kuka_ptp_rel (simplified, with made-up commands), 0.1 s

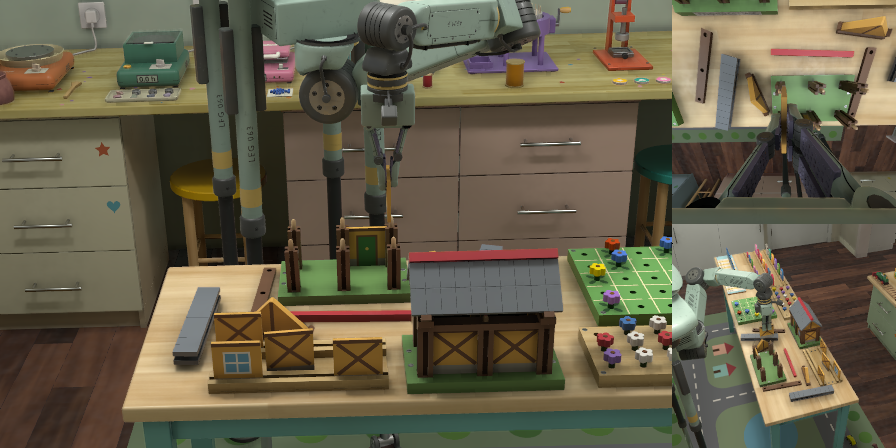R joints -60 111 68 120 60 97 -44, 589 -44 211, 0 -1 -100, -38 -92 0, 5. Torso joints 585. Base. Camera 2012 -675 831, -85 32 -41, 37 93 -3

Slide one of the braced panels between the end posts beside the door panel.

PTP_REL {A1 -0.95, A2 -0.97, A3 0.78, A4 1.85, A5 1.02, A6 -0.76, A7 -0.32}
GRIP(0.0)
